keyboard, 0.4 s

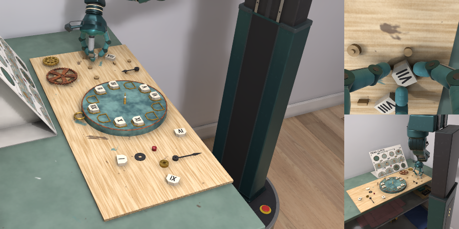R -210 862 1494, 0 100 0, 4 0 100, 36, tips 0 -26 152, 23 14 152, -22 13 153. Base. Camera 889, 5 60 80, 100 -9 0

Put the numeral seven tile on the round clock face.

> f1 x23 thumb 0 6 0 index -6 -4 0 middle 6 -3 0
